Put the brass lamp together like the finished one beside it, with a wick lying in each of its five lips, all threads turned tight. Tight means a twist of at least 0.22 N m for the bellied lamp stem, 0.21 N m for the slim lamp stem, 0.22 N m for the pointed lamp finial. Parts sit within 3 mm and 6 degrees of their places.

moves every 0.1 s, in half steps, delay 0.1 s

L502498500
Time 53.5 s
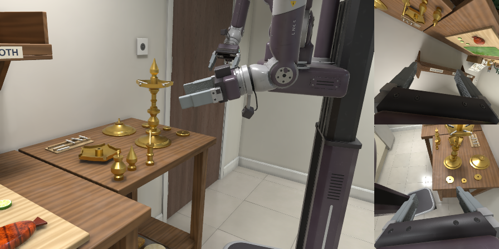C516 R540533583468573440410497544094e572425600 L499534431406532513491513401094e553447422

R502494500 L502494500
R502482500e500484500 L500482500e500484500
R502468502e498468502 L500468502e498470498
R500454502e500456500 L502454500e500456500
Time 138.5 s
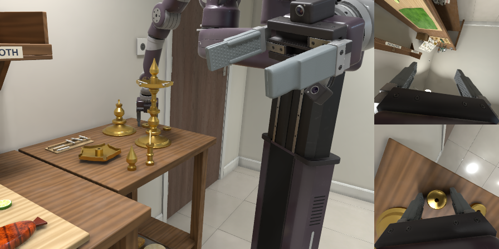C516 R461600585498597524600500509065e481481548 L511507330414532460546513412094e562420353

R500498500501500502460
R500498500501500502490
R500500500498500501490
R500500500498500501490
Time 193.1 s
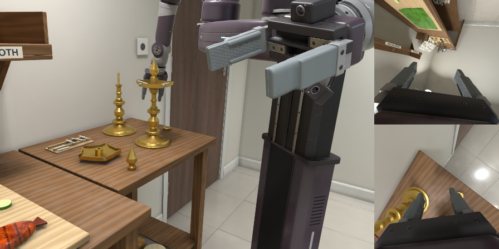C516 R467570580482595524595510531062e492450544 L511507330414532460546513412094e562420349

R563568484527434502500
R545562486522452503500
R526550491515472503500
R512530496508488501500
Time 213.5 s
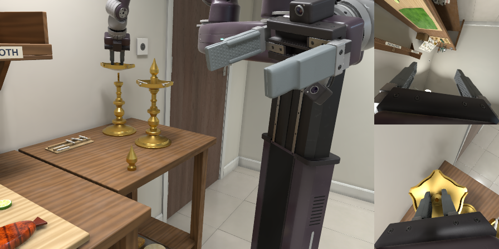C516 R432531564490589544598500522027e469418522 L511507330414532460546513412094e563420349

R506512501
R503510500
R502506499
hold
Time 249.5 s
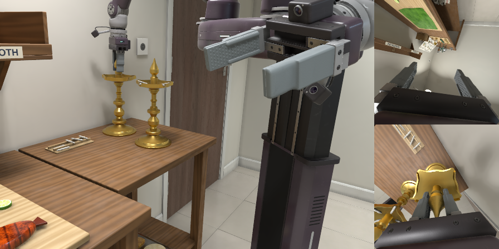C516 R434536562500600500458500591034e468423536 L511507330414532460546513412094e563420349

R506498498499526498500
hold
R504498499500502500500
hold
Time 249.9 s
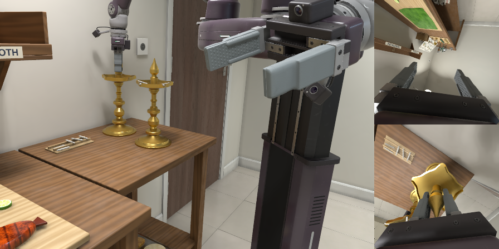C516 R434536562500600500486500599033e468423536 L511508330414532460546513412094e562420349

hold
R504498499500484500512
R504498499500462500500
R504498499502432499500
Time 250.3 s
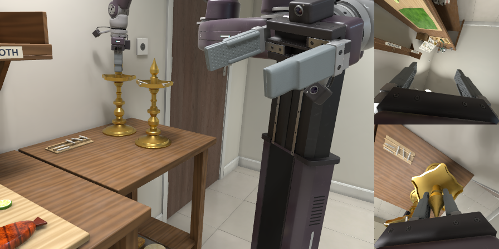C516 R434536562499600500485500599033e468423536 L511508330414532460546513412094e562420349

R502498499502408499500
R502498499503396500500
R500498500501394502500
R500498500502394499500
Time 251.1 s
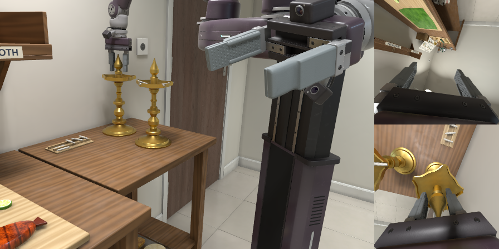C516 R434537561500600500400500501045e468423536 L511508330414532460546513412094e562420349

R503498500503392500500
R500498500502394499500
R500498500502394499500
R502500499503392500500
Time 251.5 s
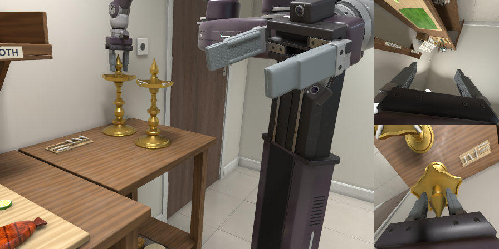C516 R435536562499600500422499438045e468423536 L511507330414532460546513412094e562420349

R502500499503392500500
R502498499502394499500
R501498502502394499500
R501498502503392500500
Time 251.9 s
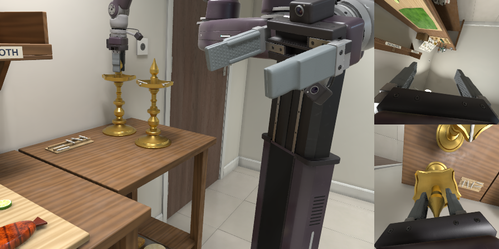C516 R434536561500600500497500400045e468423536 L511508330414532460546513412094e562420349

R502498499503394500500
R502498499503392500500
R502500499502392499500
R503498500502394499500
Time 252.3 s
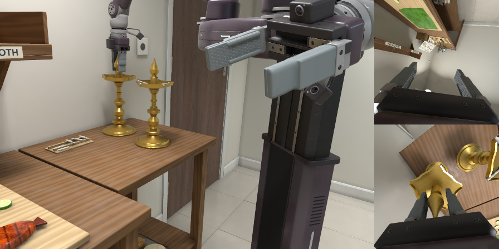C516 R434536562500600500568500427045e468423535 L511507330414532460546513412094e562420349

R503498500500394500500
R500498500501392502500
R500500500503392500500
R500498500503394500500
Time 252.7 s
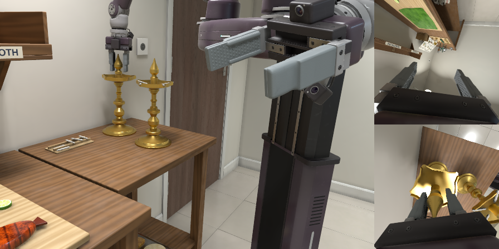C516 R435536562500600499599500486045e469423536 L511508330414532460546513412094e562420349

R500498500503404500485
R501498502501454502500
R503498500500512500500
R504498499497562500500
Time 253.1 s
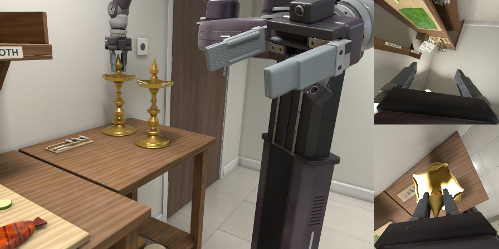C516 R434536562500600500585500553033e469423535 L511508330414532460546513412094e562420349

R504498499497592500500
R506498501498606501500
R506498501498608501500
R506498501497610500500
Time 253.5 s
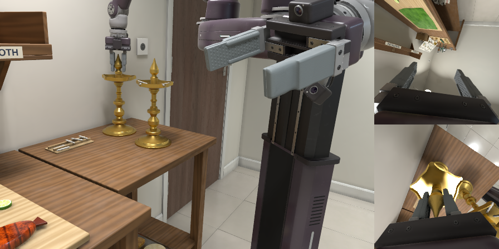C516 R434536561500600500600500509033e469423535 L511508330414532460546513412094e562420349

R506498501497610500500
R506498501497608500500
R507498500497608500500
R507500500497610500500
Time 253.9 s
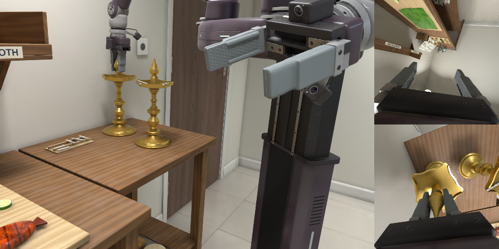C516 R434536562500600500571500430033e469423535 L511508330414532460546513412094e563420349

R507500500497610500500
R507500500497608500500
R507500500497610500500
R509500498497608500500
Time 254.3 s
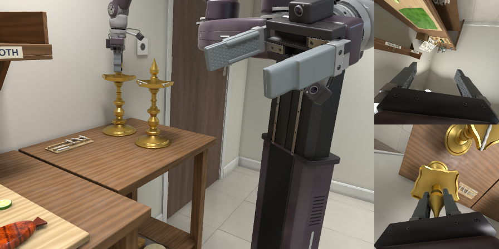C516 R434536562499600500501500400033e469423535 L511508330414532460546513412094e563420349

R509500498497608500500
R508500497497610500500
R508500497497610500500
R508500497496608501500
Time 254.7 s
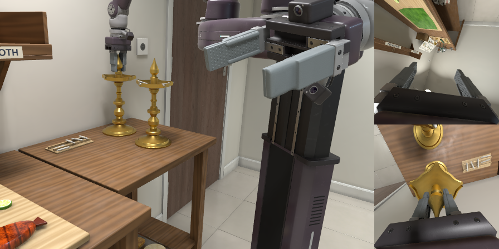C516 R434536562499600501431500428033e469423535 L511508330414532460546513412094e562420349

R508500497496610501500
R506500498497608500500
R506500498497608500500
R506500498497608500500
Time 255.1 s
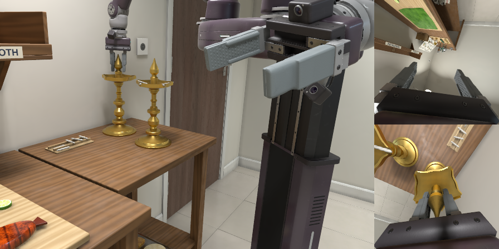C516 R434537562500600500400500497033e469424535 L511507330414532460546513412094e562420349

R506500498498610501500
R506500498498610501500
R506500498497608500500
R506500498497608500500
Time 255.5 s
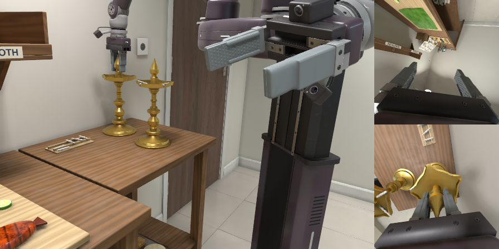C516 R434537562499600500427500568033e469424535 L511508330414532460546513412094e562420349

R506500498497602500500
R506500498498566501500
R504500499500526500500
R504500499499506498500
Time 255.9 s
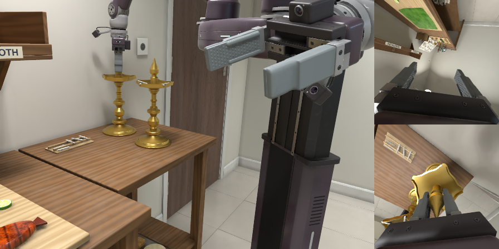C516 R434537562499600500483500599033e469424535 L511508330414532460546513412094e562420349

Re494494502
hold
hold
hold
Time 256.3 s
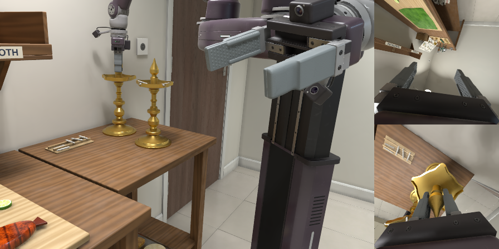C516 R434537562500600500486500599033e468423536 L511508330414532460546513412094e562420349

R504500499500484500512
R504500499500462500500
R504500499500432500500
R502498499503410500500
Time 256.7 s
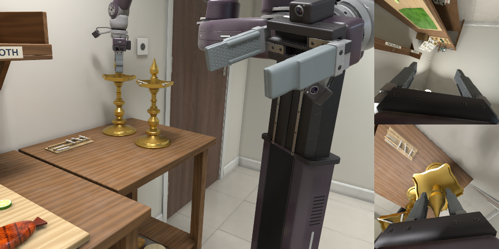C516 R434537562500600500474500596045e468423536 L511508330414532460546513412094e562420349

R502498499503396500500
R500498500502392499500
R500498500502394499500
R500498500500394500500
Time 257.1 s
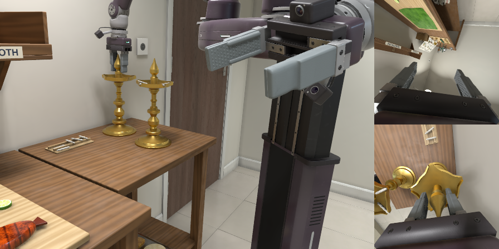C516 R435537562500600500417500556045e468423536 L511508330414532460546513412094e562420349

R502498499501394502500
R503498500503392500500
R503498500503394500500
R500498500502392499500
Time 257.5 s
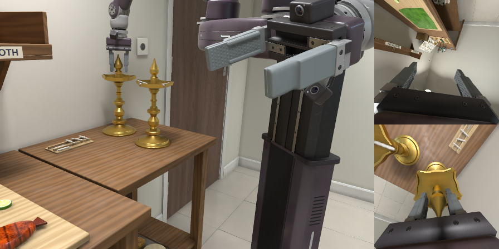C516 R435537562499600500404499473045e469423535 L511507330414532460546513412094e562420349

R500498500502392499500
R502500499502394499500
R503500500503394500500
R503498500503392500500
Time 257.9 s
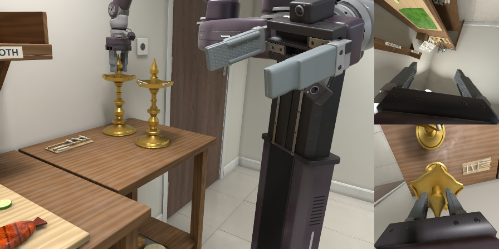C516 R434537562500600500450500413045e469424535 L511508330414532460546513412094e562420349

R502498499502392499500
R502498499502394499500
R500500500502394499500
R501498502503394500500
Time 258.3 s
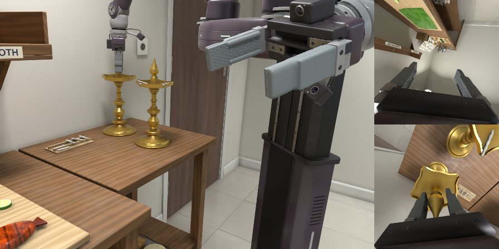C516 R435537562500600500526500403045e469424535 L511508330414532460546513412094e562420349

R500498500501392502500
R502498499501392502500
R502500499502394499500
R503498500503394500500
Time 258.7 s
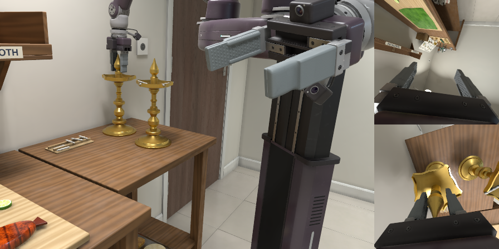C516 R434537562499600500586500449045e469424535 L511507330414532460546513412094e562420349

R501498502503394500500
R500498500503394500500
R502500499502392499500
R502498499502402499485
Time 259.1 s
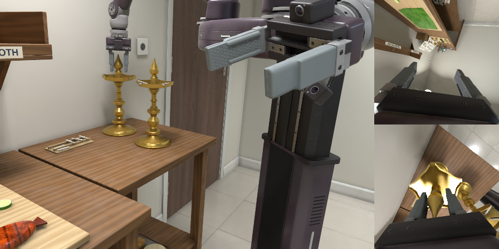C516 R434537562500600500597500524045e469424535 L511507330414532460546513412094e562420349

R501498502500452500500
R500498500501512502500
R503498500498564501500
R504498502498592501500
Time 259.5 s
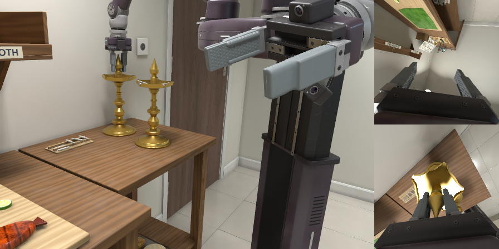C516 R434537561500600500590500544033e469424535 L511508330414532460546513412094e562420349

R504498502498606501500
R506498501498610501500
R506498501498610501500
R506498501497608500500
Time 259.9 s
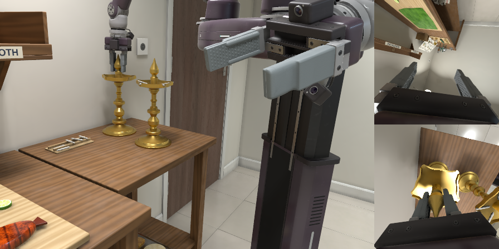C516 R434537561500600500596500471033e469424535 L511508330414532460546513412094e562420349

R506498501497610500500
R507498500497610500500
R507498500498610501500
R507500500497608500500
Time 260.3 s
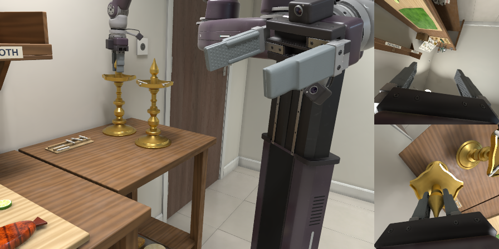C516 R434537562500600500548500412033e469424535 L511508330414532460546513412094e563420349

R507500500497608500500
R509500498497608500500
R509500498497610500500
R509500498497610500500
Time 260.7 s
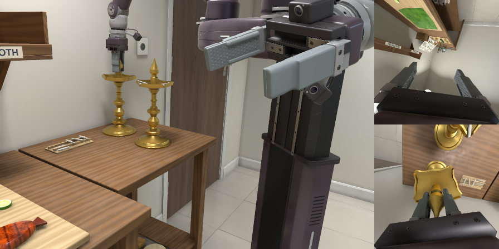C516 R434537562499600500473500404033e469424535 L511508330414532460546513412094e563420349

R508500497497610500500
R508500497496610501500
R508498497496608501500
R508498497497608500500
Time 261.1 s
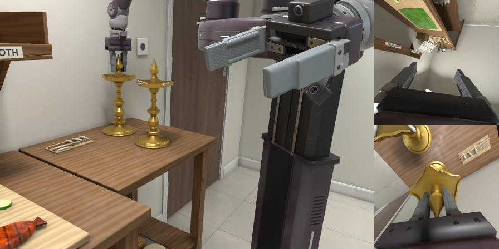C516 R434537562499600500413500451033e469424535 L511507330414532460546513412094e562420349

R506498498497610500500
R506498498497610500500
R506498498498610501500
R506498498498608501500
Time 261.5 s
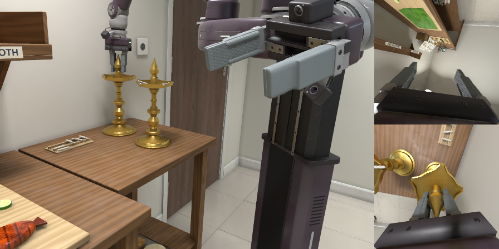C516 R434537562500600500401500517033e469424535 L511507330414532460546513412094e562420349

R505498496498608501500
R505498496497610500500
R505498496497610500500
R505500496497602500500
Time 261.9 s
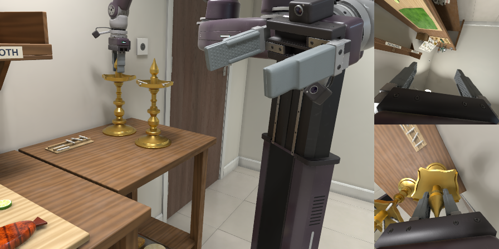C516 R434537562500600500449500586033e469424535 L511507330414532460546513412094e562420349

R504500499498566501500
R504500499500528500500
hold
hold
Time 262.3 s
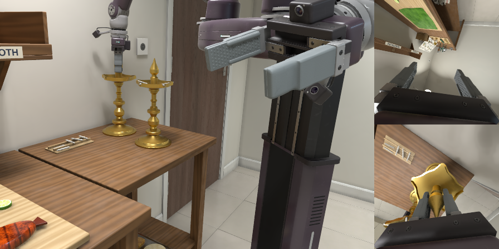C516 R434537562499600500485500599033e469424535 L511508330414532460546513412094e562420349

R503500498500484500512
R503500498500462500500
R504498499500434500500
R503496500502410499500
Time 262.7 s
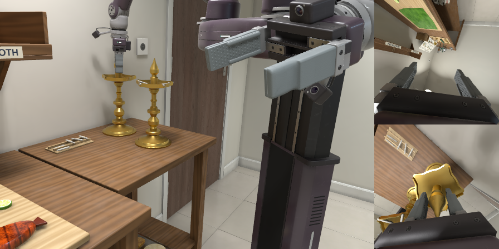C516 R434537561500600500468500595045e469424535 L511508330414532460546513412094e562420349

R500498500503396500500
R500500500503392500500
R500498500502392499500
R502498499502392499500
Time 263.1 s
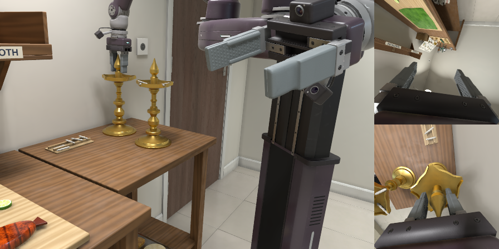C516 R434537562500600500412500548045e469424535 L511508330414532460546513412094e562420349

R503498500500394500500
R503500500500394500500
R501498502503394500500
R502498499503394500500
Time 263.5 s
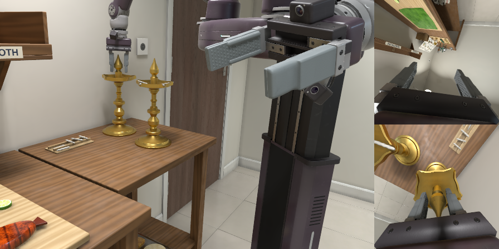C516 R435537562500600500404500472045e469424535 L511507330414532460546513412094e562420349

R502498499502392499500
R502500499502392499500
R500500500503392500500
R500500500501392502500
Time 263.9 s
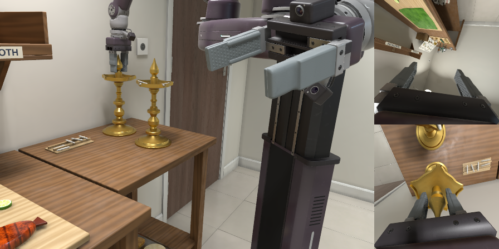C516 R434537562500600500451500413045e469424535 L511508330414532460546513412094e562420349

R503498500502394499500
R503498500502394499500
R502498499503392500500
R502498499503392500500
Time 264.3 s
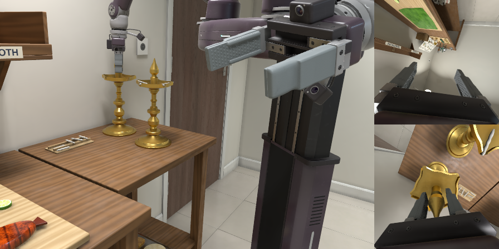C516 R434537562500600500526500403045e469424535 L511507330414532460546513412094e562420349

R502498499503394500500
R500498500502394499500
R501498502502394499500
R501498502503392500500
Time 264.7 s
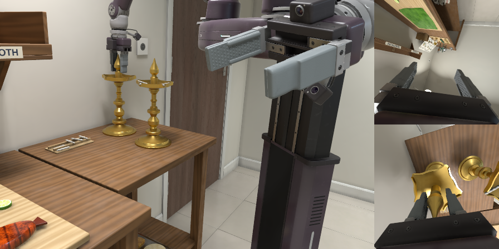C516 R435537561500600500581500441045e469424535 L511508330414532460546513412094e562420349

R500500500501392502500
R502498499502392499500
R503498500503394500500
R500498500501404502485
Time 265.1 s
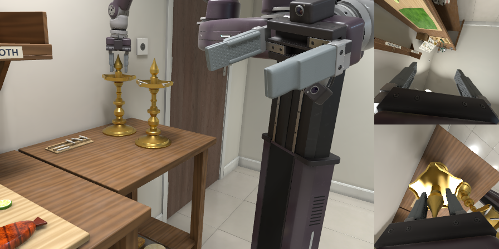C516 R434537562500600500599500515045e469425535 L511507330414532460546513412094e562420349

R500498500500454500500
R502498499500508500500
R504498502500548500500
R504500502498568501500
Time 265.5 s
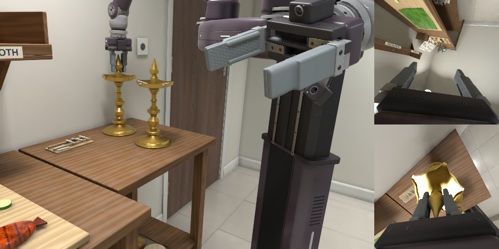C516 R434537561500600500587500549033e469425535 L511508330414532460546513412094e562420349

R506500501498576501500
R506500501497576500490
R506500501497564500500
R506498501500552500500
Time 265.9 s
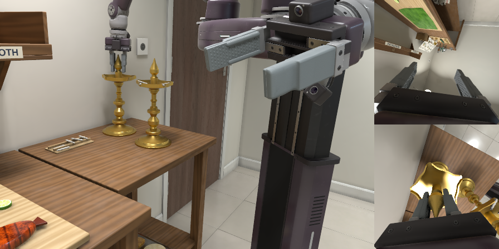C516 R434537561499600500600501495033e469425535 L511508330414532460546513412094e562420349

R506498501500546500500
R506498501500544500500
R506498501497544500500
R506498501497546500500
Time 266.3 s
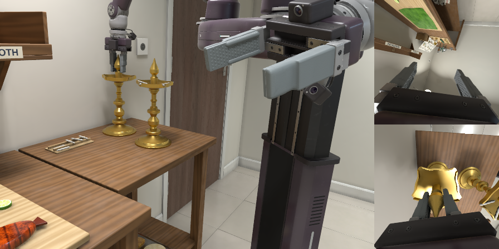C516 R434537561500600500593501464033e469425535 L511508330414532460546513412094e562420349

R506498501500546500500
R508498501500544500500
R508498501499544498500
R507498500497544500500
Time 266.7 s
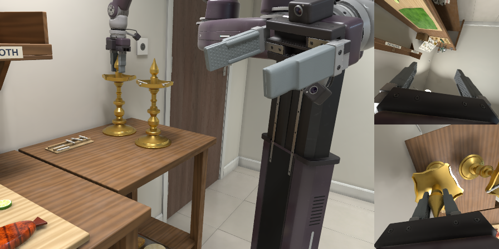C516 R434537562499600500580501439033e469425535 L511508330414532460546513412094e563420349

R507498500497544500500
R507498500497546500500
R507498500499546498500
R507498500499544498500
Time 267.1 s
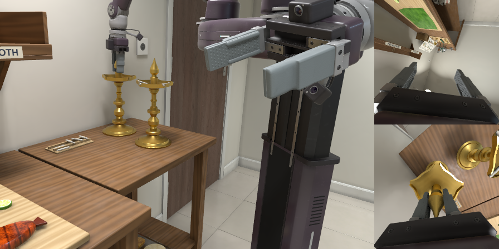C516 R434537562499600500553501416033e469425535 L511508330414532460546513412094e563420349

R507498500497544500500
R509498498497544500500
R509498498497546500500
R509498498497546500500
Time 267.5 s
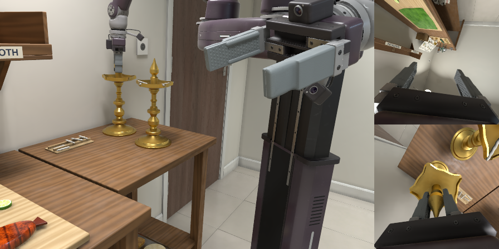C516 R434537562499600500525501403033e469425535 L511508330414532460546513412094e563420349

R509498498497546500500
R509498498497544500500
R504498499500498500500
hold
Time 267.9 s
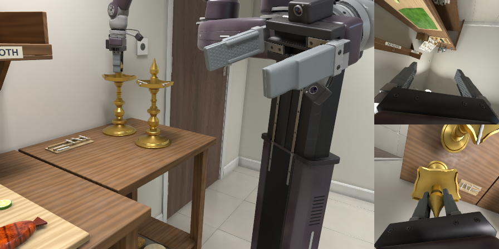C516 R434537562499600500498500400033e469425535 L511508330414532460546513412094e563420349

hold
hold
hold
R504496499500512500500
R504496499500522500500
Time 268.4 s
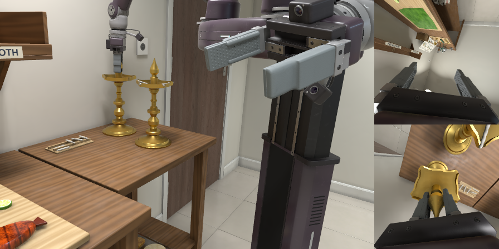C516 R434537562499600500506500400033e469425535 L511508330414532460546513412094e562420349

R504496499500520500500
hold
hold
hold
